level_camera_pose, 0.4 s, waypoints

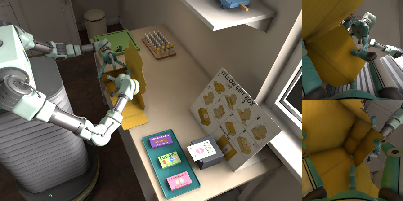R -166 938 1008, -32 52 79, -22 -85 48, 139, tips 0 -107 130, 55 32 147, -55 32 147. L -200 918 1080, 38 5 -92, 2 -100 -4, 136, tips 0 3 145, 98 -55 127, -98 -55 127. Base. Camera 1036, 1 74 67, 100 -2 0
R458735502468552579478415548139t500500500i500500500m500500500 L450729520538505408502400496136t500500500i500500500m500500500 B500500500

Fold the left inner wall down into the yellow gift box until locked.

R457737502466549580481413545142t500493494i501500500m499500500 L450736520538505408502400496136t500498499i498492498m499494496
